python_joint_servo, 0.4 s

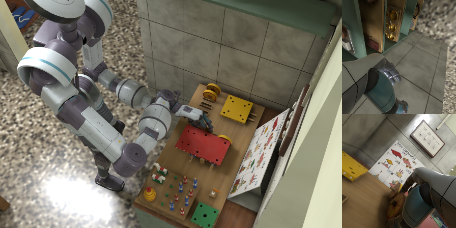R joints 73 23 -107 108 -9 -101 104, 640 17 908, 54 -22 -82, 82 -11 57, 48, tips 22 12 153, 21 104 155, 9 56 79. L joints -4 2 -17 106 133 99 156, 332 275 711, -44 83 -34, -71 -9 70, 56, tips 22 -19 153, 30 -96 155, 6 -96 154. Torso joints 559. Base. Camera 834 -949 2585, -19 50 -84, 95 31 -3
right.servo_j([1.282, 0.396, -1.859, 1.887, -0.163, -1.771, 1.811])
right.gripper.move(0.048)
right.move_thumb(0.022, 0.012, 0.153)
right.move_index(0.021, 0.104, 0.155)
right.move_middle(0.009, 0.056, 0.079)
left.servo_j([-0.074, 0.042, -0.292, 1.853, 2.313, 1.734, 2.730])
left.gripper.move(0.056)
left.move_thumb(0.022, -0.019, 0.153)
left.move_index(0.030, -0.096, 0.155)
left.move_middle(0.006, -0.096, 0.154)
torso.move(0.559)
base.move(0.000, 0.000, 0.000)

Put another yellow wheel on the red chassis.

right.servo_j([1.282, 0.407, -1.862, 1.893, -0.165, -1.768, 1.813])
right.gripper.move(0.033)
right.move_thumb(0.022, 0.029, 0.152)
right.move_index(0.022, 0.088, 0.154)
left.move_thumb(0.022, -0.020, 0.153)
